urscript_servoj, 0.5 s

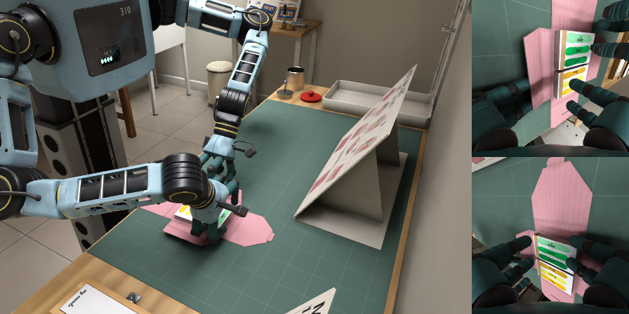R joints 22 31 -29 97 -112 84 -60, 459 -112 31, 0 57 -82, 0 -82 -57, 48, tips 19 -32 116, 19 32 116, -19 31 115, -19 -32 116. L joints 75 33 -107 108 -101 35 -16, 380 -38 22, 0 -59 -81, 1 -81 59, 48, tips 19 32 116, 19 -32 116, -19 -32 116, -19 32 115. Torso joints 680. Base. Camera 757 -598 552, -40 74 -55, 88 47 -1
servoj([0.3923, 0.5464, -0.4983, 1.6919, -1.9503, 1.4739, -1.0450]) # right
rq_move(146) # right
set_thumb([0.019, -0.032, 0.116]) # right
set_index([0.019, 0.032, 0.116]) # right
set_middle([-0.019, 0.031, 0.115]) # right
set_ring([-0.019, -0.032, 0.116]) # right
servoj([1.3047, 0.5831, -1.8758, 1.8783, -1.7667, 0.6085, -0.2736]) # left
rq_move(145) # left
set_thumb([0.019, 0.032, 0.116]) # left
set_index([0.019, -0.032, 0.116]) # left
set_middle([-0.019, -0.032, 0.116]) # left
set_ring([-0.019, 0.032, 0.115]) # left
set_torso([0.680])
set_base([0.000, 0.000, 0.0000])

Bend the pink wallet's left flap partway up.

servoj([0.3785, 0.5456, -0.4947, 1.6814, -1.9469, 1.4559, -1.0657]) # right
set_middle([-0.019, 0.056, 0.119]) # right
servoj([1.3378, 0.5013, -1.8401, 1.8656, -1.7754, 0.6672, -0.1853]) # left
set_thumb([0.019, 0.032, 0.115]) # left
